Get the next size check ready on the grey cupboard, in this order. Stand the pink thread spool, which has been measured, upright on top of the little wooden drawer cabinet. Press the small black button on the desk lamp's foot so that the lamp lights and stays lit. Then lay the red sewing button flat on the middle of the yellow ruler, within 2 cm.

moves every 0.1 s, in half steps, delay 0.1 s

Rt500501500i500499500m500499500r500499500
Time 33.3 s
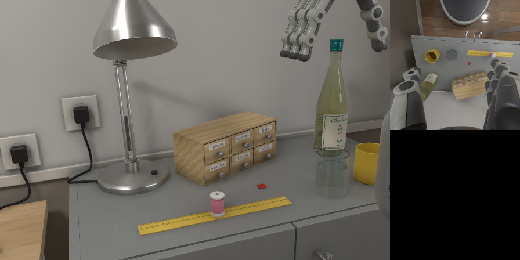C518 R566514430500600500405500469152t500408676i530590678m500590678r470590678e583397345

R492508497t500509500i500491500m500491500r500491500
R478522494501498502500t500512500i500488500m500488500r500488500
R460536489503496503500t500511499i500489499m500489499r500489499
R446550486503494503500t500508499i500490499m500490499r500490499
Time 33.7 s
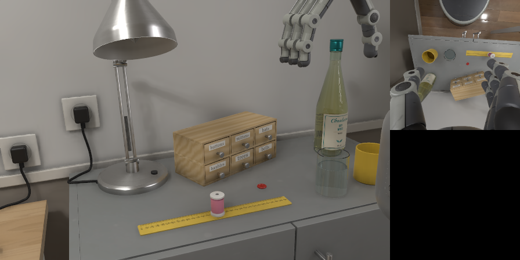C518 R561519429499600501405499468136t500419676i530578678m500578678r470578678e582397347

R438558483503494503500t500507500i500489500m500489500r500489500
R434564482504494505500t500506500i500488500m500488500r500488500
R433564481504494505500t500507500i500488500m500488500r500488500
R433564481504494505500t500507500i500488500m500488500r500488500
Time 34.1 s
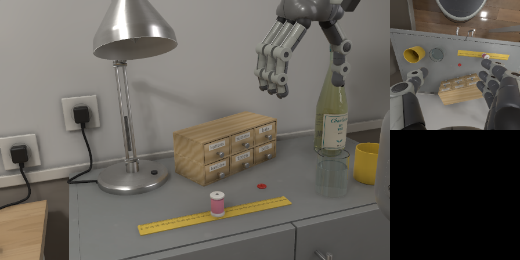C518 R547533425496600503407498463114t500426676i530564678m500564678r470564678e578400353

R431564481502494506500t500508499i500488500m500488500r500488500
R431564481503494507500t500509499i500488500m500488500r500488500
R433564481505494507500t500510499i500488500m500488500r500488500
R432564479504494505500t500510500i500488500m500488500r500488500
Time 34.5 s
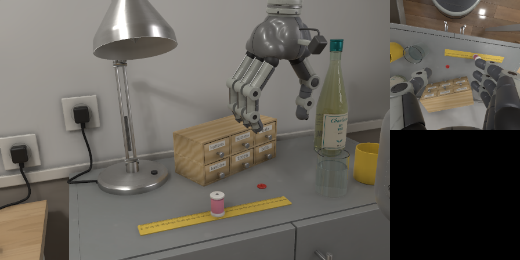C518 R534545421493600504409495460093t500435676i530551678m500551678r470551678e574404359

R431564481504494505500t500511500i500488500m500488500r500488500
R432564483505494507500t500511500i500495500m500495500r500495500
R436560482504494505500t500511500i500495500m500495500r500495500
R440556482504494505500t500512500i500496500m500496500r500496500
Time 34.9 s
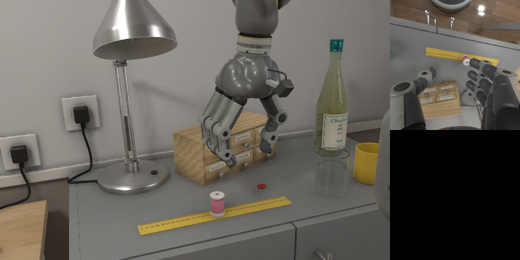C518 R518560417489599507411493455071t500446676i530540678m500540678r470540678e565410367

R451546486504494505500t500512500
R466534491503496503500t500503500
R481518495t500510499i500493499m500493499r500493499
R493506499t500501500i500499500m500499500r500499500
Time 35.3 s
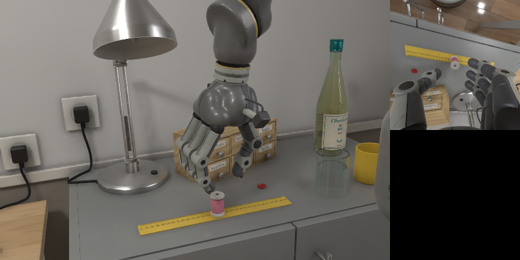C518 R508569414487599508412493452055t500457676i530536678m500536678r470536678e555417372

Rt500510498i500496499m500496499r500496499
R502500499t500502500i500503500m500503500r500503500
hold
R500510500
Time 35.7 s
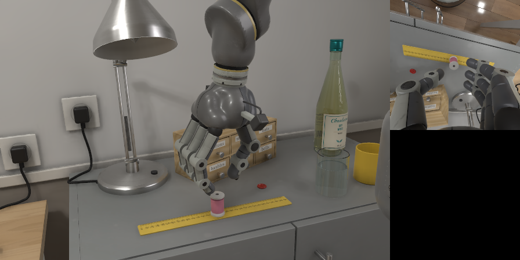C518 R508570414487599508413492452049t500462675i530535678m500535678r470535678e555417372

R501524502t500499501
R501538502
R499546503
R499544503
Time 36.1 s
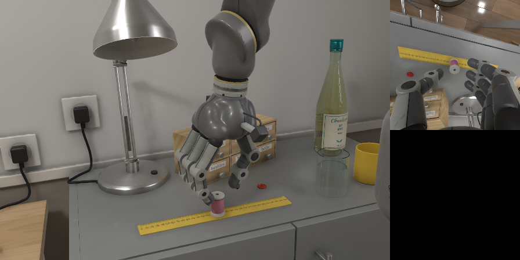C518 R508576414487599508413492452052t500461676i530536678m500536678r470536678e553420374

R501534502
R500520500
R499508498
hold
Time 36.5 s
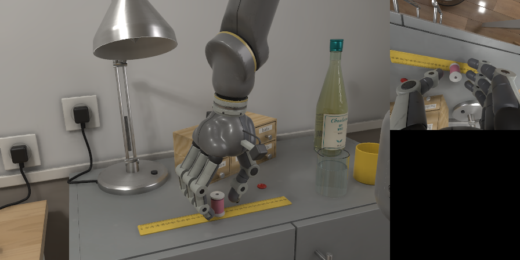C518 R508582414487599508413492452052t500461676i530536678m500536678r470536678e550426378

hold
Rt500501500
Rt500510500i500492501m500492501r500492501
Rt500512500i500489501m500489501r500489501
Rt500512500i500488500m500488500r500488500
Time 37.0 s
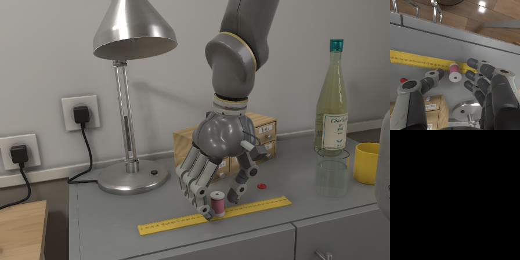C518 R508582414487599508413492452040t500468676i530531679m500531679r470531679e550426378

Rt500512500i500487500m500487500r500487500
Rt500504499i500498499m500498499r500498499
Rt500503500i500497500m500497500r500497500
Rt500502499i500498499m500498499r500498499
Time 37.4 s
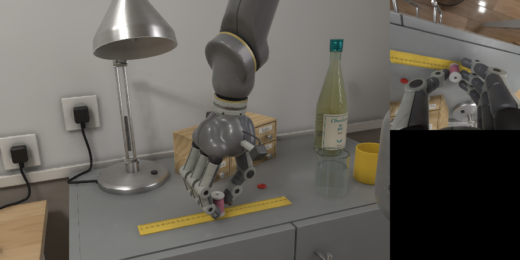C518 R508582414487599508413492452022t500476676i530522678m500522678r470522678e550426378

Rt500506498i500495499m500495499r500495499
Rt500501500i500499500m500499500r500499500
Rt500503499i500499500m500499500r500499500
Rt500506498i500498499m500497499r500498499
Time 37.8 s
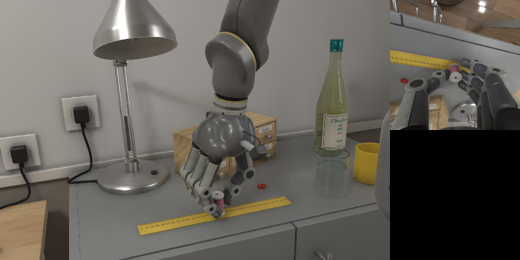C518 R508582414487599508413492452017t500479675i530519678m500520678r470519678e550426378

Rt500508498i500496499m500496499r500496499
R501486502t500507498
R501464502m500495499
R504444516500494500500i500498500m500493498r500498500
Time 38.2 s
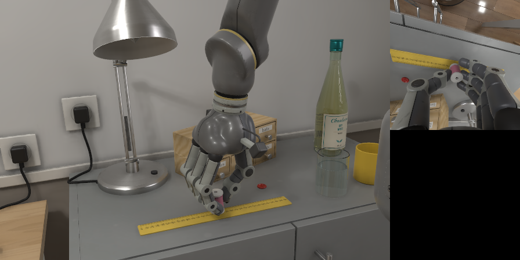C518 R508580415487599509412493452013t500483674i530516677m500520678r470516677e550425378

R511434537500488500500t500504499
R520434561500484500500t500503499
R524440577498478501500m500494498
R525446585498474501500t500502500i500501500m500495499r500501500
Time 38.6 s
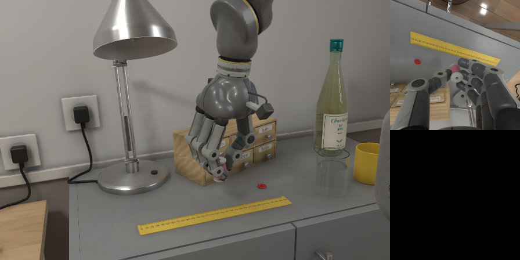C518 R511566424486599508418493443013t500483674i530515677m500520678r470515677e560419376

R527450589500476500500t500501500m500496499e548512521
R523454590500476500500e536518524
R518458592500476500500t500501500i500501501r500501501e530528531
R514468599500478500500i500501501r500501501e520540537
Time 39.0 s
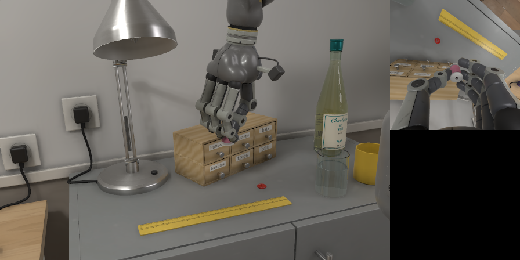C518 R516555444485599504430492429014t500482675i530515677m500520678r470515677e572422381

R511478602500478500500t500500501e511552541
R507486599500480500500m500497499e501560543
R503494594501482502500i500501500r500501500
R499498579503486501500t500500499m500498500
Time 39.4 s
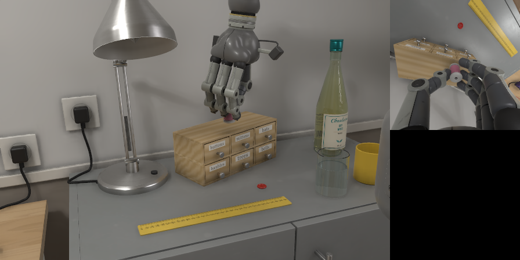C518 R518550468484599501444491417014t500481676i530516678m500519678r470516678e574437392

R498502557502490499500
R498502531m500499500
R499500513
R501498502503500501500t500501500
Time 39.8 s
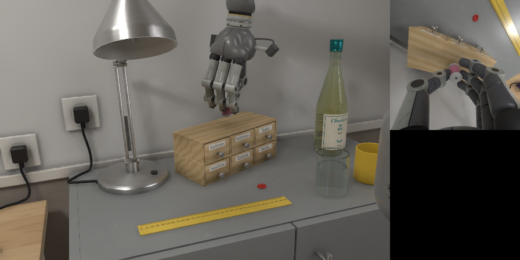C518 R518551477484599500448492415015t500480675i530517678m500519678r470517678e572444396

Rt500503500m500498499
R500500500t500503499i500499500r500499500
R498510501
R500524500t500502500
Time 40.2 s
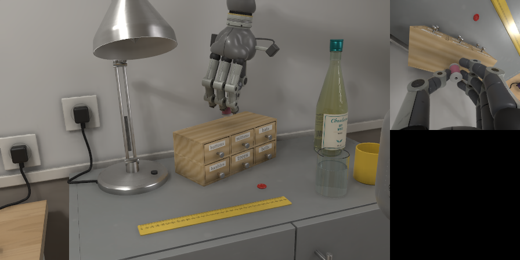C518 R518551477484599501448492415014t500481675i530517678m500519678r470517678e572444396

R500530500t500501500
R500524500t500500501i500501500r500501500
R500512500m500498500
hold
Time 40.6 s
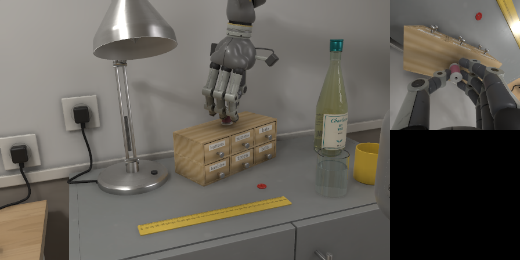C518 R517556477484599501448492415015t500481676i530517678m500519678r470517678e572447397

Rt500500499m500499500
R500500500
hold
Rt500501500
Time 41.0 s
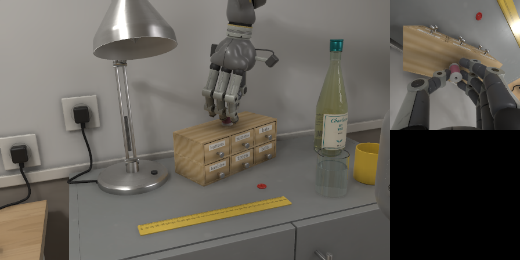C518 R517556477484599501448492415015t500480676i530517678m500519678r470517678e572447397

Rt500500501m500501500
Rt500498501i500502500m500502500r500502500
Rt500497500i500503500m500503500r500503500
Rt500495500i500505500m500504500r500505500
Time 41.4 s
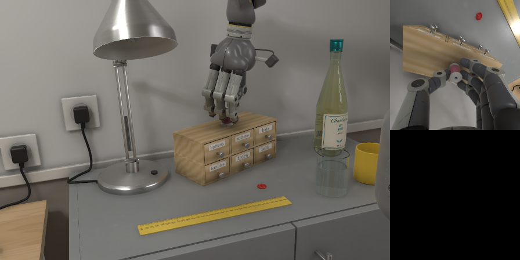C518 R517556477484599501448492415018t500479676i530519678m500520678r470519678e572447398

Rt500488500i500512500m500511500r500512500
Rt500485500i500514501m500513500r500514501
hold
Ri500506500r500506500
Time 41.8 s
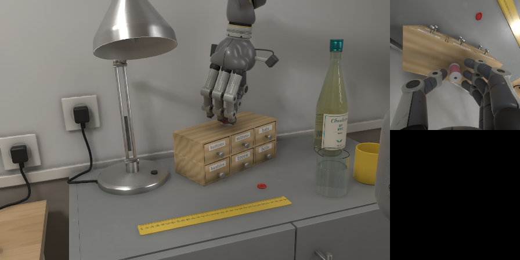C518 R517556477484599501448492415040t500468676i530530678m500531678r470530678e572447398

hold
Rt500499500
hold
R500488500
R500466500
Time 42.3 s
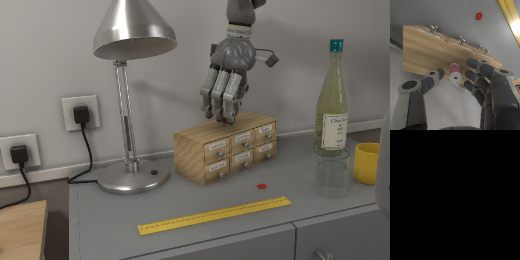C518 R517556477484599501448492415048t500463676i530534678m500534679r470534678e572446397

R494442496500498500500
R483428492500496500500
R462442483500492500500
R436470473502486499500
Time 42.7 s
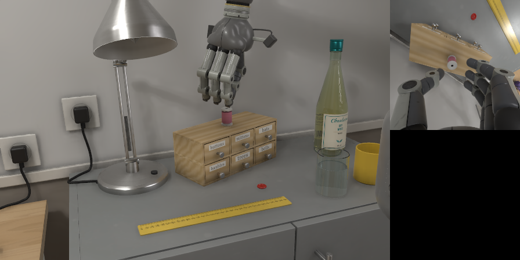C518 R513542475484599501451493413048t500463676i530534678m500534678r470534678e571440394

R431492471502484499500
R446496475502488499500
R472498486500492500500
hold
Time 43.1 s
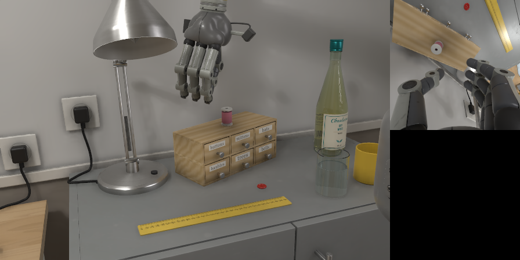C518 R502541469484599500460494409048t500463676i530534678m500535678r470534678e565439392

hold
R501500502
hold
Rt500506501i500499502m500498501r500499502
R500500500t500527503i500493505m500492503r500493505
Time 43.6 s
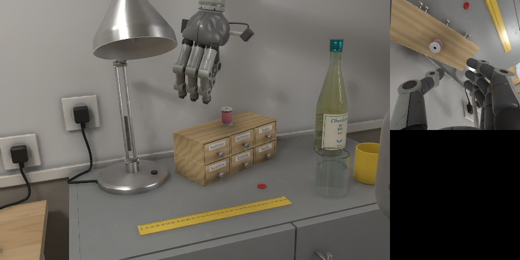C518 R502541469484599500460494409048t500463676i530534678m500535678r470534678e565439393

Rt500553498i500487508m500484509r500487508
Rt500571485i500481508m500482509r500481508
Rt500563478i500482505m500485505r500482505
Rt500541480i500487502m500490501r500487502
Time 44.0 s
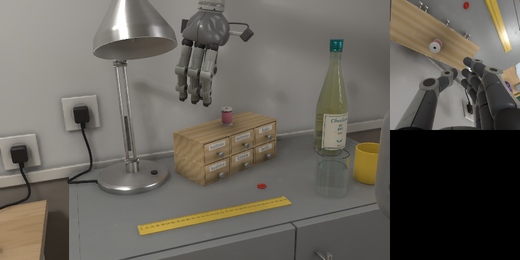C518 R502541469484599500460494409000t500513677i530522688m500528690r470522688e565439393

Rt500524486i500494500m500486499r500494500
Rt500517488i500498498m500479498r500498498
Rt500506494i500494489m500472488r500494489
Rt500491498i500495469m500472468r500495469
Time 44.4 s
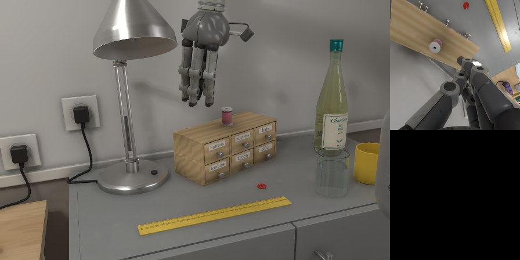C518 R502541469484599500460494409000t500522675i530512687m500537691r470512687e565439393

Rt500481499i500501452m500476448r500501453
Rt500478500i500508460m500483452r500508460
Rt500477506i500511476m500483463r500511476
R500500500t500490501i500505491r500505490
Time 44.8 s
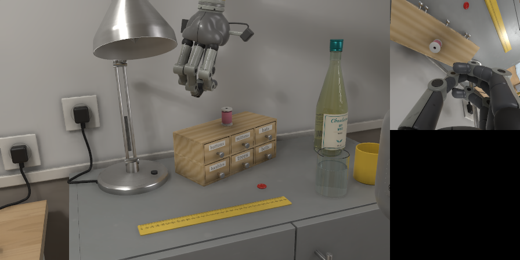C518 R502541469484599500460494409000t500509672i530507642m500525656r470507642e565439393

Rt500495500i500504496m500500496r500504496
Rt500499499m500499495
R491508495501496502500t500501500m500498495
R479520487503490501500t500500501m500498496
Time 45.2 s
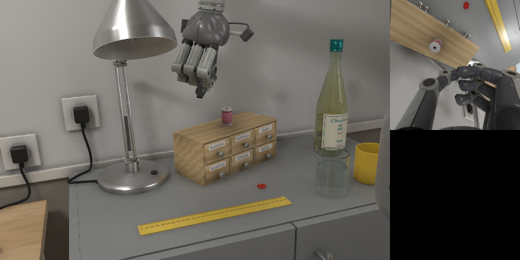C518 R502541469484599500460494409000t500499674i530514632m500518637r470514633e565439393

R465536480504482500500
R450548474504474500500m500499499
R440556467504470500500t500500501
R438560466504468500500
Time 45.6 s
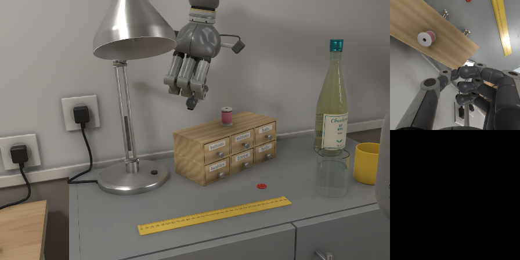C518 R493550464483599500475496403000t500499675i530514632m500516633r470514633e560444394

R438562466504468500500t500501501m500499499
R438562466505468502500
R445564473505474502500
R460568487503484501500
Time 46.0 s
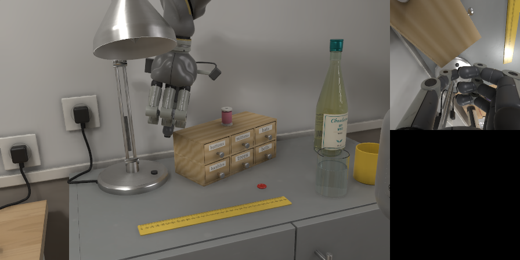C518 R479564457483599499500499400000t500500676i530514632m500515632r470514633e553453396

R473568498501492502500
R484562504
R493548505
R497534503
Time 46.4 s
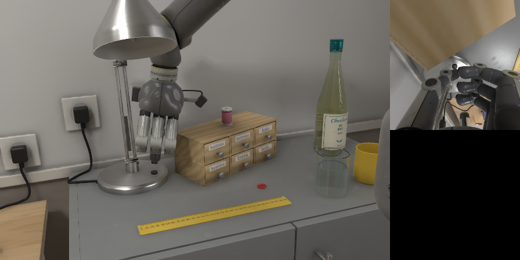C518 R474577456483599498506499400000t500500676i530514632m500515632r470514633e549462398

R500520500
hold
R503496497
R505480496
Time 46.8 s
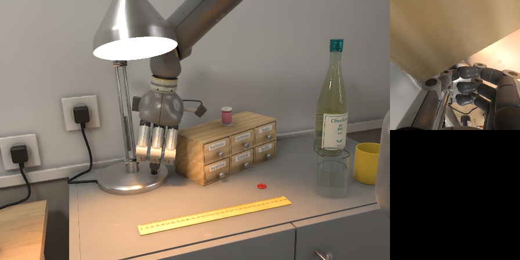C518 R473581457482598499505500400000t500501675i530514632m500515632r470514633e548465398

R508458494
R512440493
R518436490
R524444485
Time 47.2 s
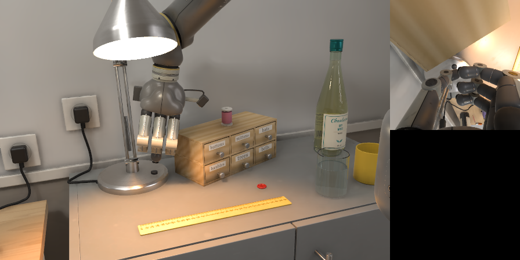C518 R475571455482598499505500400000t500500676i530514632m500515632r470514633e552454396

R526462485
R527482486
R519496490
hold
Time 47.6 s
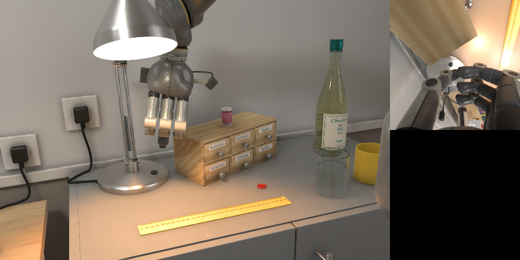C518 R480565452482598499505500400000t500500676i530514632m500515632r470514633e556448395

hold
hold
R500500500t500499501i500500501m500500501r500500501
Rt500484506i500509518m500505516r500509518
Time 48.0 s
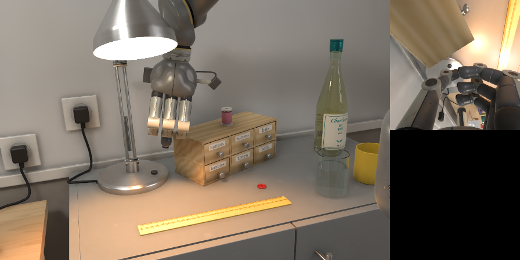C518 R481565452482598499505500400000t500500676i530514632m500515632r470514633e557447395

Rt500455510i500544541m500527539r500544541
Rt500435507i500585534m500558544r500585534
Rt500427496i500594507m500568526r500594507
Rt500445491i500561489m500548507r500561489
